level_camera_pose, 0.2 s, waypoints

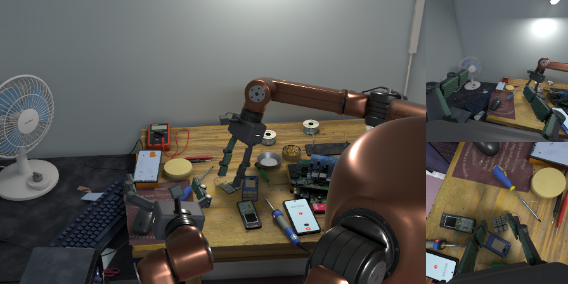R 22 1178 1544, -33 91 -24, -59 0 81, 55. L -133 883 1144, -27 7 96, 93 27 24, 138. Camera 1230, -1 57 82, 100 2 0
R506795636467591476441500581055 L467721536473507596593527524138

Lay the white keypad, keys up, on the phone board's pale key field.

R506800636467591476441500581055
